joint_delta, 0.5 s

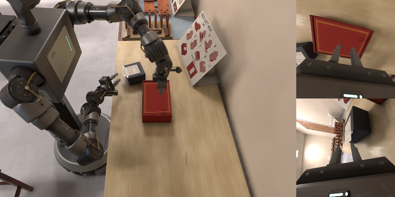R joints 39 20 -105 123 30 -33 -90, 325 127 99, 38 90 -20, 35 -34 -87, 31. L joints 104 -8 -116 61 -72 26 -15, 595 4 172, 0 0 -100, 10 -100 0, 30. Torso joints 715. Base. Camera 600 -663 1028, -6 57 -82, 99 10 0

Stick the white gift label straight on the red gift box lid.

R425478521377543697730497 B500500500
